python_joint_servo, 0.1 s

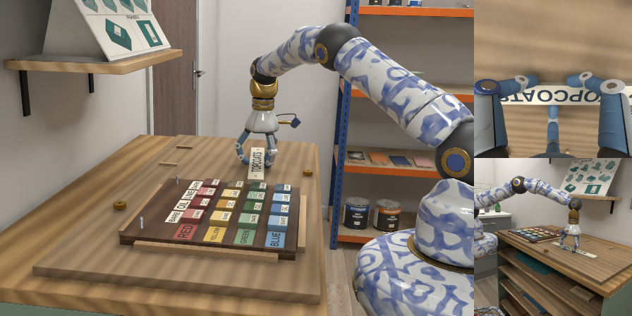R joints 43 57 -19 56 17 69 -125, 441 -479 26, 0 0 -100, 43 90 0, 52, tips 0 -34 140, 28 16 140, -32 18 140. Torso joints 544. Base. Camera 339 812 418, 12 -95 -28, -99 -14 3
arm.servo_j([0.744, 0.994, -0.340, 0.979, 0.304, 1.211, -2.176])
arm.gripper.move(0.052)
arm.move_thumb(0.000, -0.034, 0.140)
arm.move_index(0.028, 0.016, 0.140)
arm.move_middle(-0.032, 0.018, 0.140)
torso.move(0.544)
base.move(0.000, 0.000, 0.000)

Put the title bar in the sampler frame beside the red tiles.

arm.servo_j([0.744, 1.002, -0.341, 0.975, 0.302, 1.213, -2.173])
arm.gripper.move(0.035)
arm.move_thumb(0.000, -0.030, 0.138)
arm.move_index(0.024, 0.014, 0.138)
arm.move_middle(-0.024, 0.014, 0.138)
